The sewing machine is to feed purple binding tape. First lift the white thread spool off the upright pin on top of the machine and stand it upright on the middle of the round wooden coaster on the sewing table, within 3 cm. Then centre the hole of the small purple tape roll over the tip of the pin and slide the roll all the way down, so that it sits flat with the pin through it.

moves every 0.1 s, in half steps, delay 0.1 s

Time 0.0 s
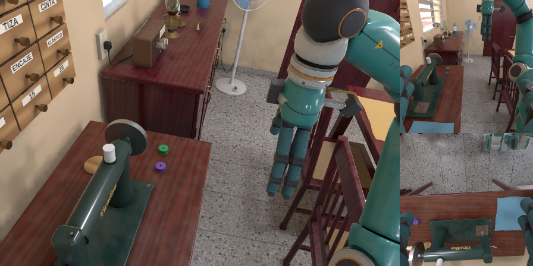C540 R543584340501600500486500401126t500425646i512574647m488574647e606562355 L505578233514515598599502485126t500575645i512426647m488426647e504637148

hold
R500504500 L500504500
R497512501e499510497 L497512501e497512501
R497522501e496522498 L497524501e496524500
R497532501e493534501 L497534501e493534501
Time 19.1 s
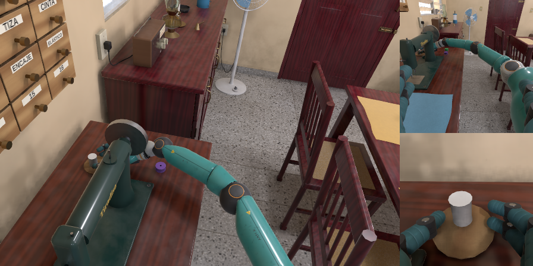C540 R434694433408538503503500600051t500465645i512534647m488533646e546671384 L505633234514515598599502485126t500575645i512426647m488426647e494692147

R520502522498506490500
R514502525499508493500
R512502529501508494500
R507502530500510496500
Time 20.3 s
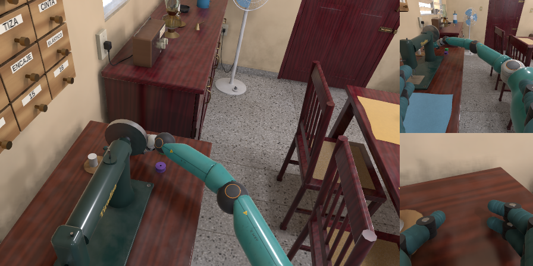C540 R440694455416541535539500592052t500465645i512534647m488533646e544669383 L505633234514515598599502485126t500575645i512426647m488426647e494692147

hold
hold
R521494498502500501500
R546488494
R564482493
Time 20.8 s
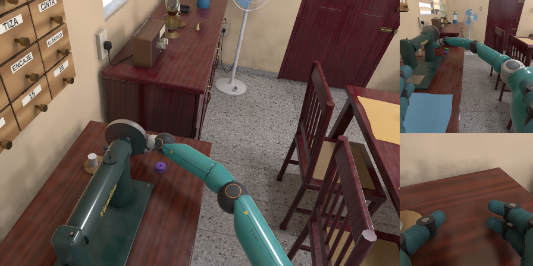C540 R441694455416541536539500592052t500465645i512534647m488533646e546668384 L505633234514515598599501485126t500575645i512426647m488426647e494692147

R566484489502500501500
R569484488
R571482485500496496500
R577478481501492485500
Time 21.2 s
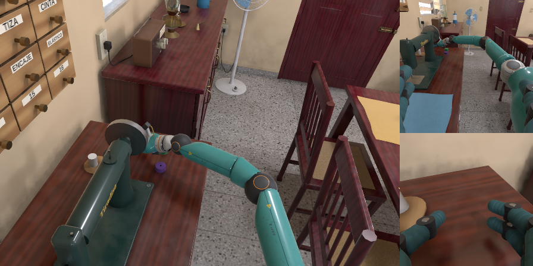C540 R456690453416540537540499592052t500465645i512534647m488533646e566662388 L505633234514515598599502485126t500575645i512426647m488426647e494692147

R584476473501488476500e575486498
R585476465502484470500e570492495
R586478456501484467500
R578480445501484467500
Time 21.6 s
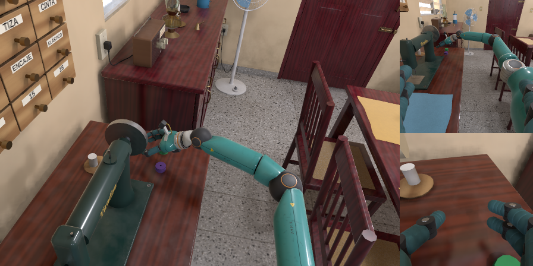C540 R473685447420552531531492595052t500465645i512534647m488533646e582658387 L506633234514515598599502485126t500575645i512426647m488426647e494692147

R569480436500484469500
R554486438501486471500
R542490450500488478500
R523494469500494487500
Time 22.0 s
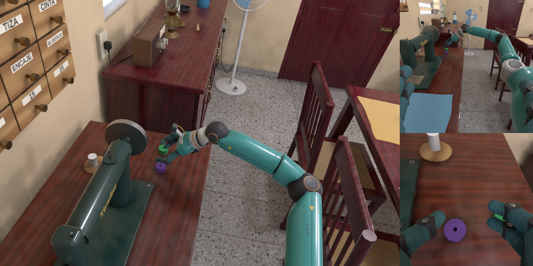C540 R489682434431568524519485597052t500465645i512534647m488533646e594655385 L506633234514515598599502485126t500575645i512426647m488426647e494692147

hold
hold
R499500502498498499500
R500500500
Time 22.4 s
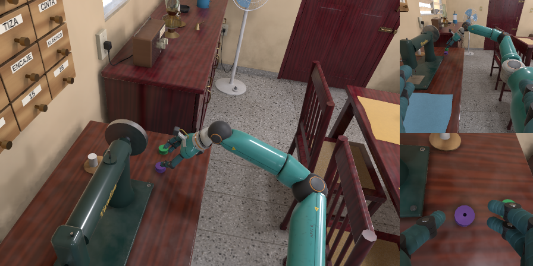C540 R492681431434572523516484597052t500465645i512534647m488533646e595654384 L505633234514515598599502485126t500575645i512426647m488426647e494692147

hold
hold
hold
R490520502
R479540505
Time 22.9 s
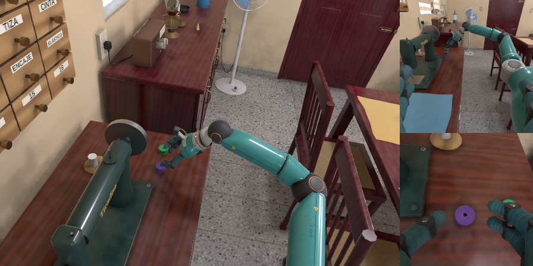C540 R492681431434572522515484598052t500465645i512534647m488533646e595654384 L505633234514515598599502485126t500575645i512426647m488426647e494692147

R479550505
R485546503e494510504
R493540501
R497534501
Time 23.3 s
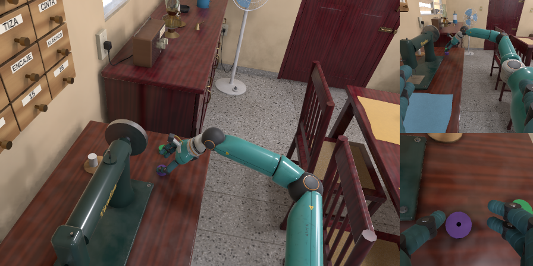C540 R488691431434572521515484598052t500465645i512534647m488533646e593655385 L505633234514515598599502485126t500575645i512426647m488426647e494692147

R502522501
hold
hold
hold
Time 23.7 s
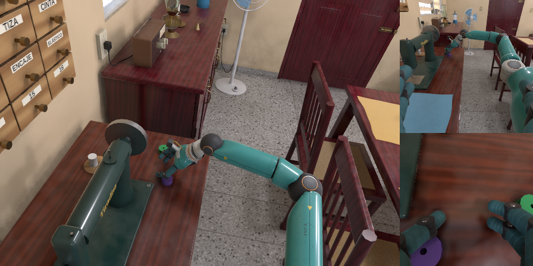C540 R488695431434572521515484598052t500465645i512534647m488533646e593656385 L505633234514515598599502485126t500575645i512426647m488426647e494692147

R500474500
R502448496
R515442479
R530454459
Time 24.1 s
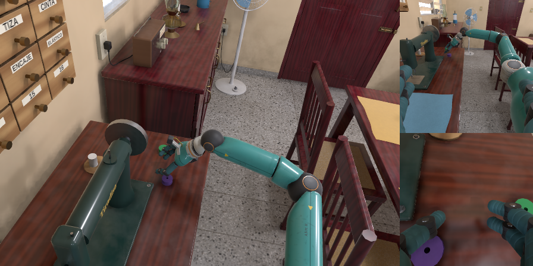C540 R488690431434572522515484598052t500465645i512534647m488533646e593655385 L505633234514515598599502485126t500575645i512426647m488426647e494692147

R534472452e545498487
R528490458
R516500477500500500500
hold
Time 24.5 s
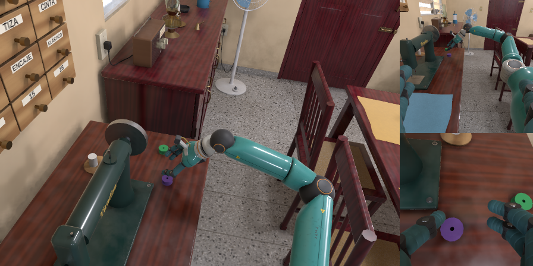C540 R494683422434572522515484598052t500465645i512534647m488533646e601654382 L505633234514515598599502485126t500575645i512426647m488426647e494692147

hold
hold
R499516488
R499532479
